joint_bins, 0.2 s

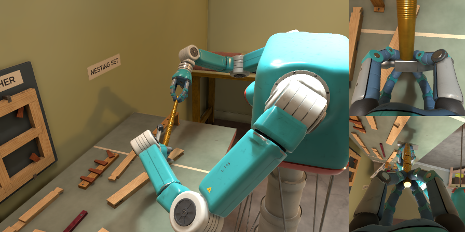R joints 45 43 -32 105 94 -73 -97, 445 -96 1043, -1 75 -66, -86 33 39, 6, tips 0 -9 123, 11 0 122, 0 10 123, -9 0 122. L joints 29 34 -37 100 -108 65 -91, 440 97 881, 10 -68 -73, -70 -57 44, 28, tips 0 21 122, 21 0 121, 0 -21 121, -21 0 121. Torso joints 509. Base. Camera 70 853 1482, 34 -83 -45, -93 -36 -4

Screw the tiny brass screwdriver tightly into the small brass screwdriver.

128 129 127 128 129 130 211 0 128 133 123 121 128 120 128 121 120 135 128 120 128 128 128 128 128 128 128 26 128 128 128 128 128 128 128 128 128 128 128 128 128 128 128 128
